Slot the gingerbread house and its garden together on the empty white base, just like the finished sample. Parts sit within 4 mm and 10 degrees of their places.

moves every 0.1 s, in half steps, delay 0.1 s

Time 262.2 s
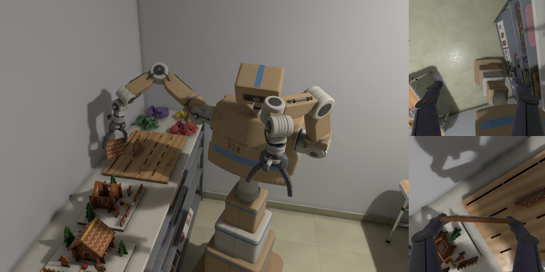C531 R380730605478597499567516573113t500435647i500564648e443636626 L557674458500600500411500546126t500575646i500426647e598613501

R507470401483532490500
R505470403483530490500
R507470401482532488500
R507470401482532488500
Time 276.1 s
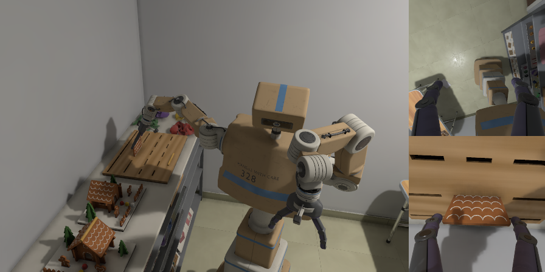C531 R401751647458591507483500401126t500426646i500574647e473671607 L568674406500600500411500546126t500575646i500426647e609613448

R504510499
hold
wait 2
Rt500505500i500495500
R502498501
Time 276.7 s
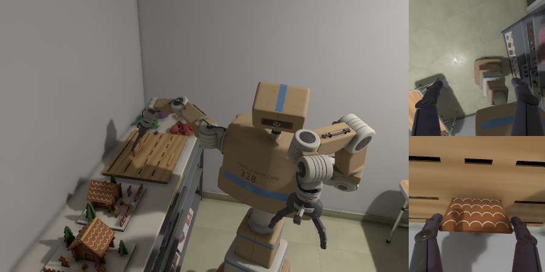C531 R401753646458591507483500401126t500426646i500574647e472673607 L568674406500600500411500546126t500575646i500426647e609613448

Rt500505500
Rt500504500i500497500
R504496499t500501501
Rt500506502i500488503
Rt500512503i500480504
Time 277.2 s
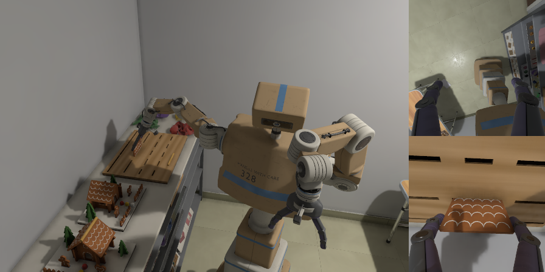C531 R401754647458591507483500401122t500431646i500570647e472673606 L568674406500600500411500546126t500575646i500426647e609613448

Rt500514503i500478504
R504488501t500515503i500478504
R504470499500498500500i500478503
R501456489501492498500t500514502
R499452473506484492500
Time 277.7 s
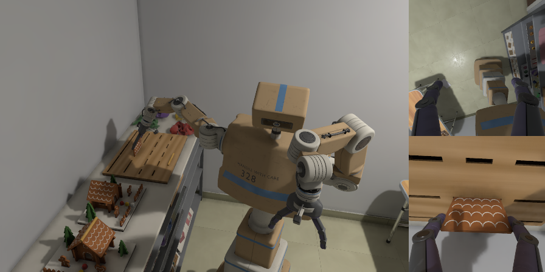C531 R401751646458591507484500401115t500434647i500565648e473671607 L568674406500600500411500546126t500575646i500426647e609613448

R495456452507476488500
R492462432509472485500
R489470420510470485500
R489476418510468485500
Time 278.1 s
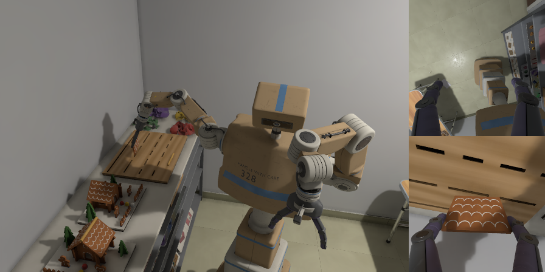C531 R399742636465593506501507400113t500435647i500564648e471661604 L568674406500600500411500546126t500575646i500426647e609613448

R489480418510468483500
R490484416510468483500
R490486416509468485500
R488486416509468485500
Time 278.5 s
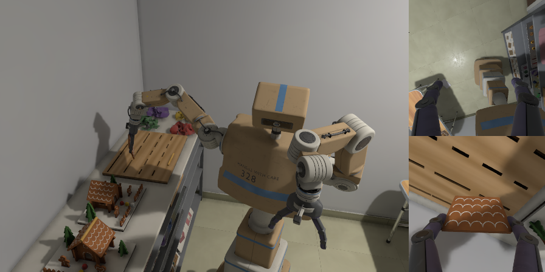C531 R397738618475597508526514405112t500435647i500564648e466653598 L568674406500600500411500546126t500575646i500426647e609613448

R488486416510468483500
R491486418510468483500
R491486418510468485500e456498452
R489486418510470485500
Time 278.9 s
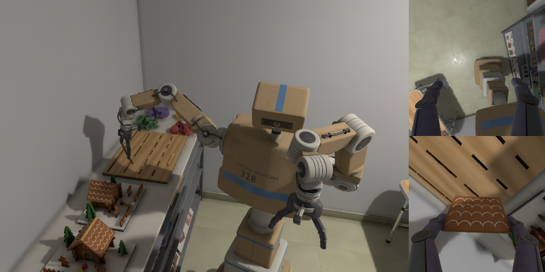C531 R394736599485598511551517415112t500435647i500564648e457649588 L568674406500600500411500546126t500575646i500426647e609613448

R488486416510468483500
R491486418510468483500
R490486416510468485500e459490416
R490486416509470485500e465486406
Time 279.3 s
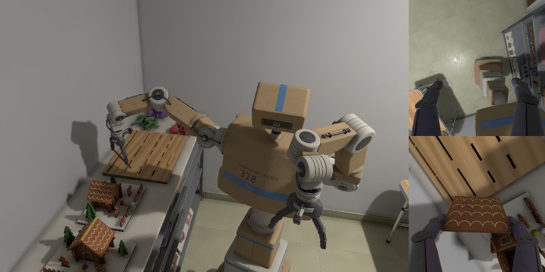C531 R391733581494598517571516432112t500435647i500564648e448648575 L568674406500600500411500546126t500575646i500426647e609613448

R490488416510468485500
R490490416510468485500
R490492416510468485500
R491494418510468485500
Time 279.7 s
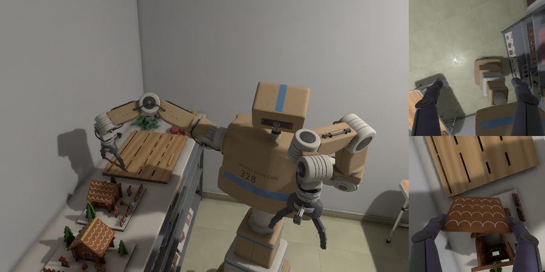C531 R388731562501597525587512452112t500435647i500564648e441646553 L568674405500600500411500546126t500575646i500426647e609613448

R492500422509470485500
R494508429507472486500
R496516445507476488500
R500520467504484493500
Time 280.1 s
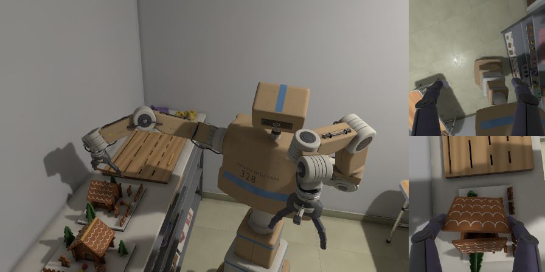C531 R386732544505594533597503474112t500435647i500564648e439651530 L568674405500600500411500546126t500575646i500426647e610613448

R501516487501490498500
R504504499500496500500
hold
hold
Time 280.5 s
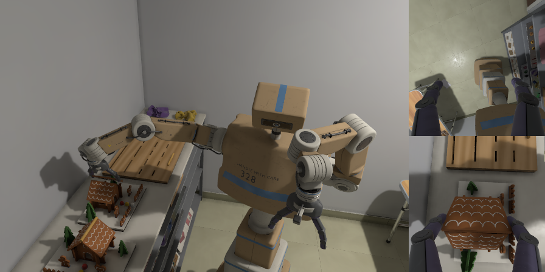C531 R385736540506593536599500483112t500435647i500564648e439656524 L568674406500600500411500546126t500575646i500426647e610613448

hold
hold
hold
R503494505
